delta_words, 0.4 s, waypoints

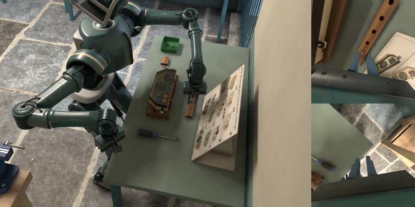R -146 1105 743, 0 100 0, -75 0 -66, 19. L 215 1198 1115, -2 100 -1, 100 2 5, 22. Base. Camera 1256, 2 74 68, 100 -3 0

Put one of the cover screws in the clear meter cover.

R cw 1 L left 3 down 16 near 3 cw 1 close 4 B500500500
